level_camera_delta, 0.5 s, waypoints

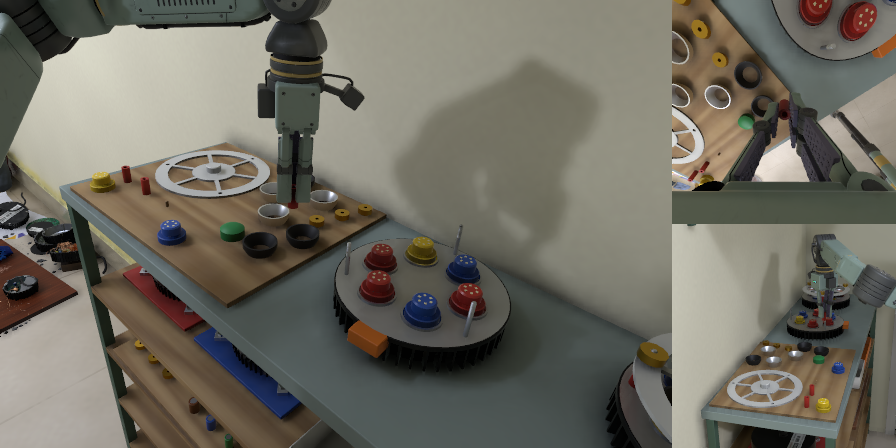R -40 287 588, -1 100 0, 14 0 -99, 13. Base. Camera 433, 3 50 86, 100 -7 0

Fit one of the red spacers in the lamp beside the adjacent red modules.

R573508448500500499497 B500500500
